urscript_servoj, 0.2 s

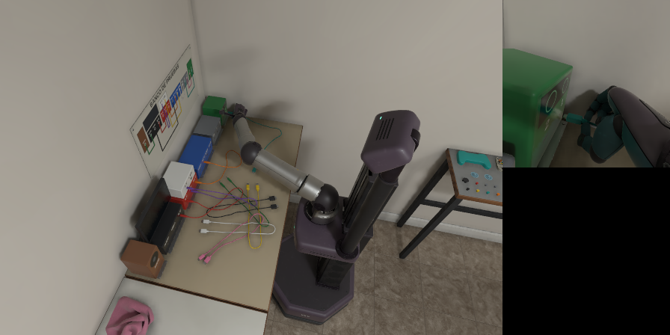R joints 16 76 -57 59 7 8 81, 611 -582 29, 41 -40 -82, -9 -91 40, 0, tips 18 36 106, 19 53 107, 6 45 65, -10 42 58, -22 41 52. Torso joints 586. Base. Camera 195 730 1220, 15 -61 -78, -97 -23 0
servoj([0.2849, 1.3288, -0.9868, 1.0291, 0.1288, 0.1405, 1.4164])
rq_move(255)
set_thumb([0.018, 0.036, 0.106])
set_index([0.019, 0.053, 0.107])
set_middle([0.006, 0.045, 0.065])
set_ring([-0.010, 0.042, 0.058])
set_little([-0.022, 0.041, 0.052])
set_torso([0.586])
set_base([0.000, 0.000, 0.0000])

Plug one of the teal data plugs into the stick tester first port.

servoj([0.2206, 1.4263, -1.1414, 1.0452, 0.1848, 0.1203, 1.5362])
set_thumb([0.018, 0.039, 0.104])
set_index([0.019, 0.050, 0.105])
set_little([-0.021, 0.041, 0.053])
set_base([0.000, 0.000, -0.0005])
